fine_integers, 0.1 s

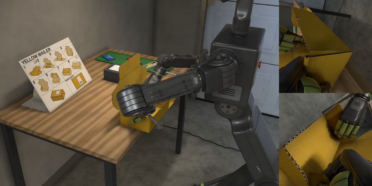R 437 -102 849, 35 -11 -93, 0 99 -11, 1, tips 17 33 124, 21 52 126, 4 47 122, -11 47 119, -28 51 109. L 433 115 828, 65 10 -75, 0 99 13, 4, tips 15 -47 123, 21 -66 124, 4 -65 123, -12 -66 122, -28 -68 109. Base. Camera -104 1194 1655, 36 -80 -48, -91 -42 1
43735,-10238,84874,-281,27820,-1594,150,1749,3284,12440,2096,5163,12596,353,4706,12240,-1118,4672,11898,-2786,5084,10908,43319,11494,82844,538,24255,1616,353,1469,-4707,12331,2084,-6585,12385,441,-6534,12331,-1212,-6627,12157,-2790,-6779,10922,0,0,0

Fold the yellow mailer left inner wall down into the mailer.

43877,-10303,84819,-303,27840,-1582,2488,1549,2184,12440,2096,6963,12496,253,6006,12440,-1218,6472,12198,-2887,6484,10908,43241,11342,82084,707,24175,1481,0,2001,-8000,10337,2071,-5412,12007,468,-5921,12127,-1215,-6619,12160,-2785,-6800,10923,-3,1,-3
